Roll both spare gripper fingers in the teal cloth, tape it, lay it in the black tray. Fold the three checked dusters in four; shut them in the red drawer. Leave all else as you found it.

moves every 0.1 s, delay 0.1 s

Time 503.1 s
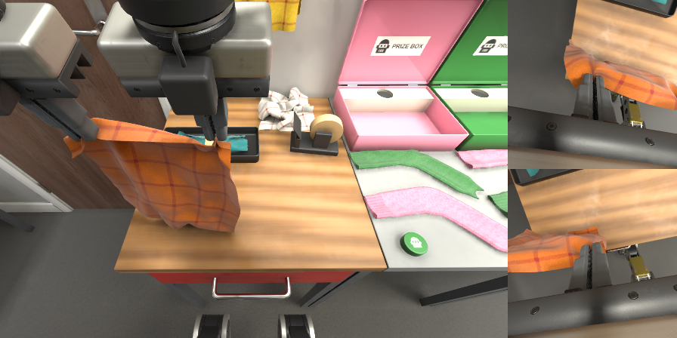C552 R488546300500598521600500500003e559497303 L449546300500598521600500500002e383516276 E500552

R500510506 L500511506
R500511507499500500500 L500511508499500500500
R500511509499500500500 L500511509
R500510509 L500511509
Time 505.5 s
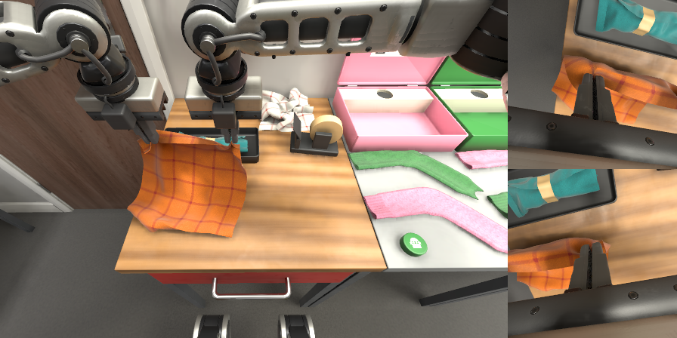C552 R488577330500598517600500500003e559517308 L449577330499598518600500500002e388530284 E500552

hold
hold
R500498499 L501498499
R501490494501500500500 L501490494
R502481488 L502481488501500500500
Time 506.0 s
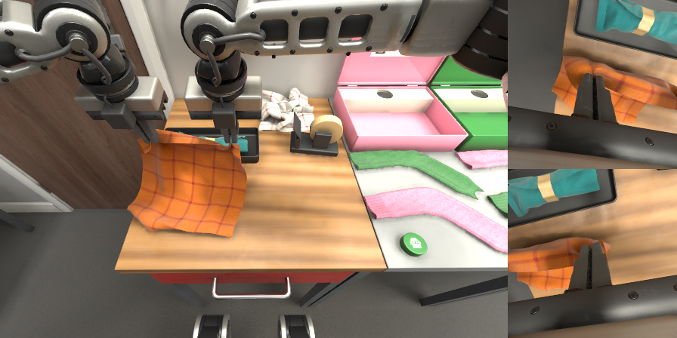C552 R488576330500598518600500500003e559517308 L449576330500598518600500500002e388530284 E500552

R502476485502500500500 L502476485502500500500
R501476485 L501476485
R501477485501500499500 L501477485501500499500
R501478485501500500500 L502478485
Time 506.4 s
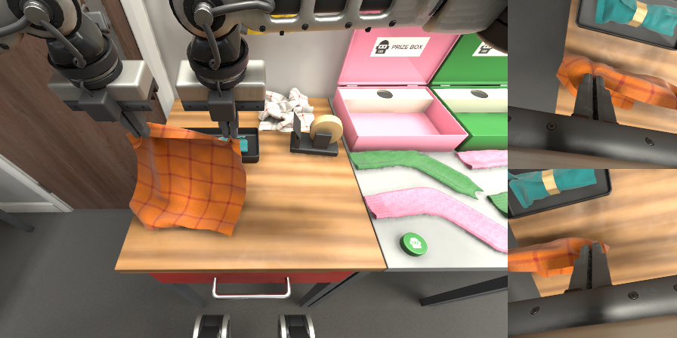C552 R489566324500598520600500501003e561512307 L450566324500598520600500500002e386527282 E500552

R502479485502500500500 L502478485501500500500
R502480485 L502480485502500500500
R502481484501500500500 L502481484
R501481484502500500500 L501481484501500500500
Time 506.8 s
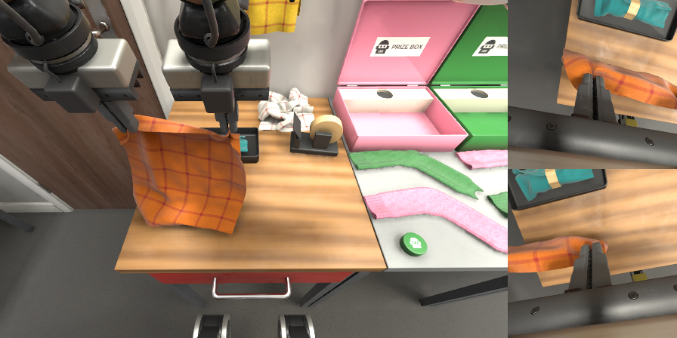C552 R489557317500597522600500501003e561506306 L451557317501597523600499500002e385523281 E500552

R502481485 L502481484
R502482484501500500500 L502482484502500500500
R502482484502501500500 L502483484
R502483483 L502483484501500500500e499487496
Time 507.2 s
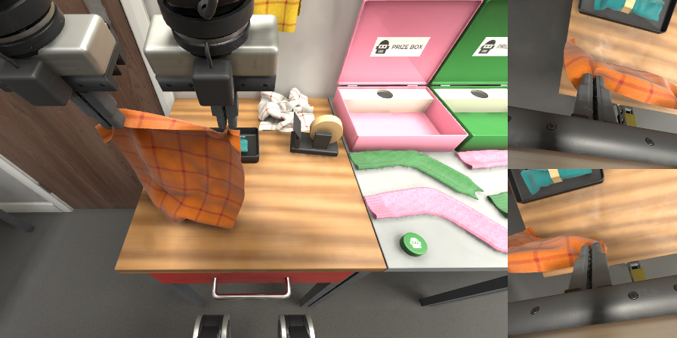C552 R490549310500597525600500501003e562501304 L451549310500597525600499500002e385519280 E500552

R502485483501500499500 L502484484501500501500e499483495
R503487482501500499500 L503486482501500501500e499482494
R502488481501500500500 L503488481501500500500
R502489483501500500500 L503490482
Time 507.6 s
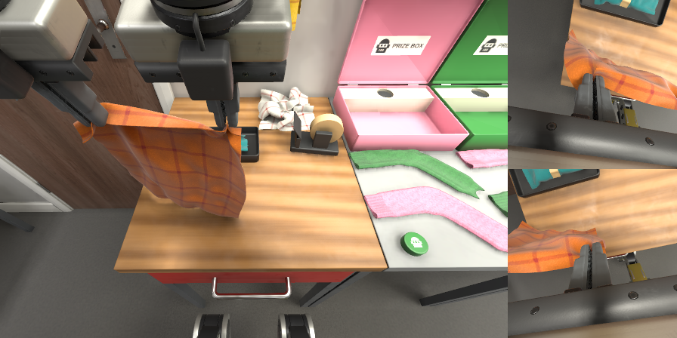C552 R491542302500596527600500500003e562495301 L453542302500596527600500500002e385512278 E500552

R502493489 L501494490
L501498497500500500500
L500500500
hold
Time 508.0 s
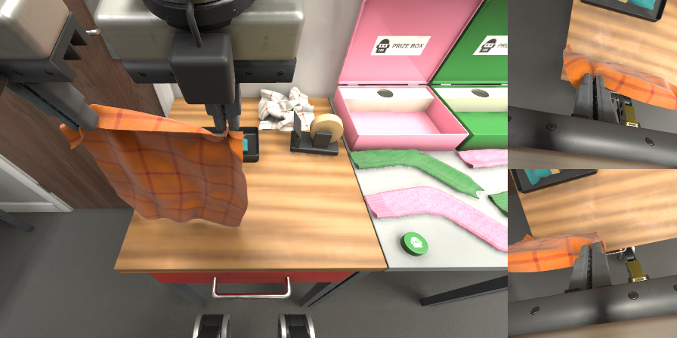C552 R492540298500596528600499500003e561493300 L453540298500596528600500500002e385509277 E500552

hold
B493500500
B480500500
B464500500
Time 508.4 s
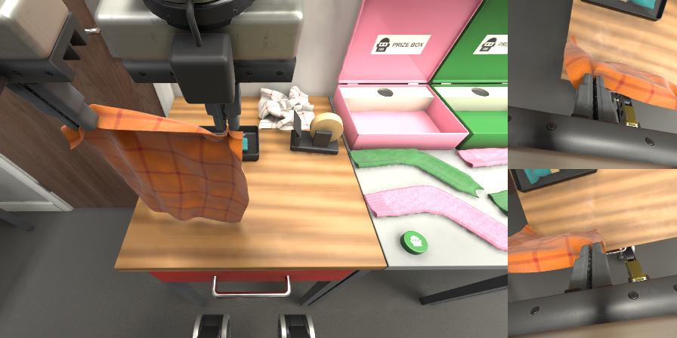C552 R492540298500596527600499500003e561493301 L453540298500596527600500500002e385509277 E500552

B452500500
B446500500
B447500500
B454500500
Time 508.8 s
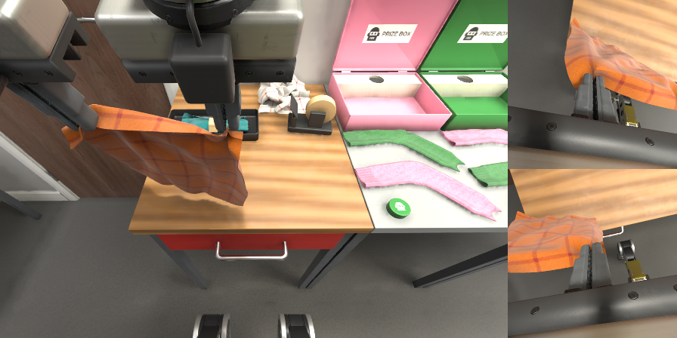C552 R492540298500596528600499500003e561493301 L453540298500596527600500500002e385509277 E500552

B466500500
B481500500
hold
hold
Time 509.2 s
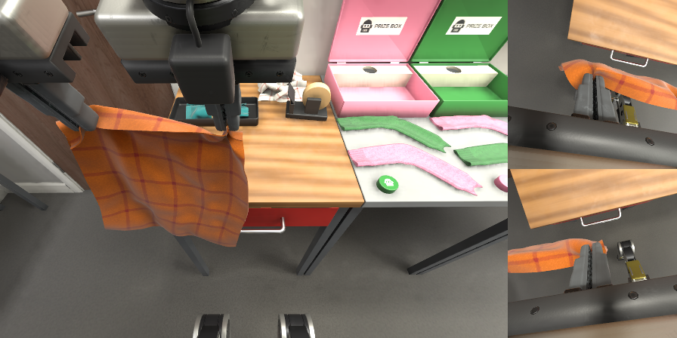C552 R492540299500596528600500500003e561493301 L453540298500596528600500500002e385509278 E500552

hold
hold
hold
hold
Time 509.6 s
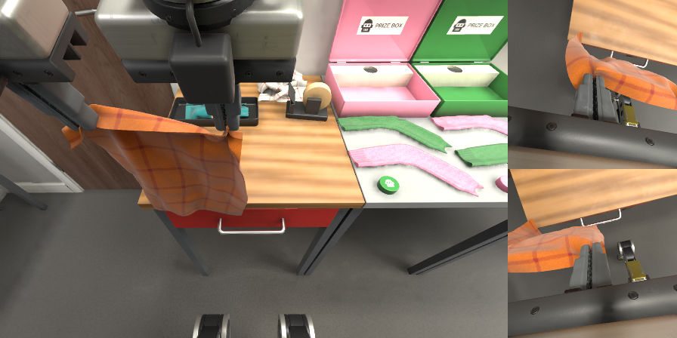C552 R492540298500596528600499500003e561493300 L453540298500596527600500500002e385509277 E500552

hold
hold
hold
hold
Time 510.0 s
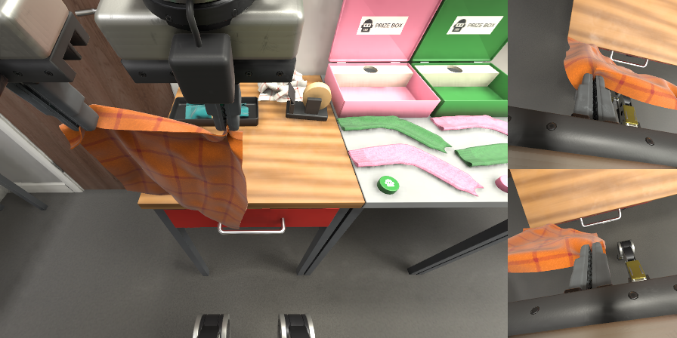C552 R492540298500596528600499500003e561493300 L453540298500596527600500500002e385509277 E500552

hold
hold
hold
hold
